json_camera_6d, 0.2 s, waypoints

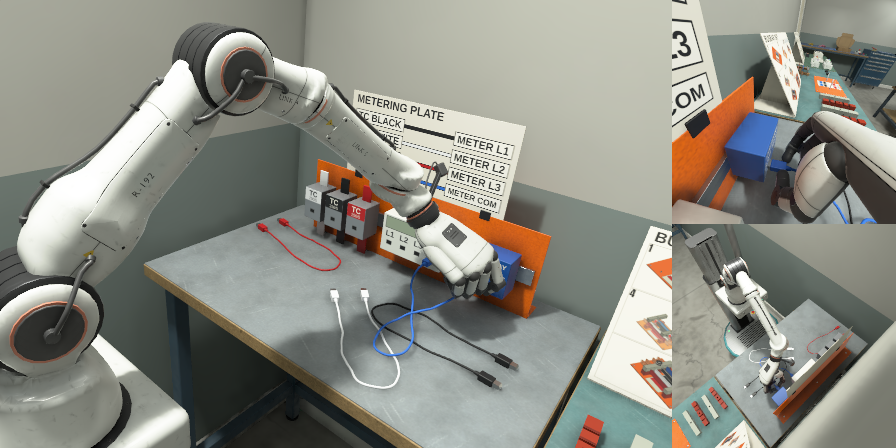R 279 131 1011, 23 71 67, 69 36 -62, 5, tips 23 48 155, 25 84 157, 9 64 89, -14 61 79, -32 59 72. Base. Camera 596, 8 -90 -42
{"arm": {"position": [0.279, 0.131, 1.011], "rotation": [0.682, -0.608, 0.407, 0.694, 0.361, -0.623], "gripper": 0.005, "thumb": [0.023, 0.048, 0.155], "index": [0.025, 0.084, 0.157], "middle": [0.009, 0.064, 0.089], "ring": [-0.014, 0.061, 0.079], "little": [-0.032, 0.059, 0.072]}, "base": [0.000, 0.000, 0.000]}

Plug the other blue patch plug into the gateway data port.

{"arm": {"position": [0.270, 0.137, 1.003], "rotation": [0.703, -0.584, 0.406, 0.674, 0.363, -0.643], "gripper": 0.006, "thumb": [0.023, 0.047, 0.154], "index": [0.026, 0.085, 0.157], "middle": [0.009, 0.064, 0.089], "ring": [-0.014, 0.061, 0.079], "little": [-0.031, 0.059, 0.073]}, "base": [0.000, 0.000, 0.000]}
